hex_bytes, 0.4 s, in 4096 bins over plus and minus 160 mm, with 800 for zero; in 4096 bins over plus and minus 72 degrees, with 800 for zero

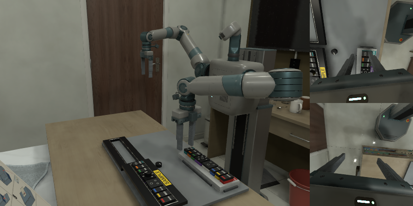R -56 290 1709, 0 100 0, 40 0 -92, 128. L 134 464 940, 0 100 1, 79 -1 61, 56. Base. Camera 545, 0 28 96, 100 -1 0

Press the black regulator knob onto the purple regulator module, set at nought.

8008008008008008000008EE43A80A7F6801414B57800800800
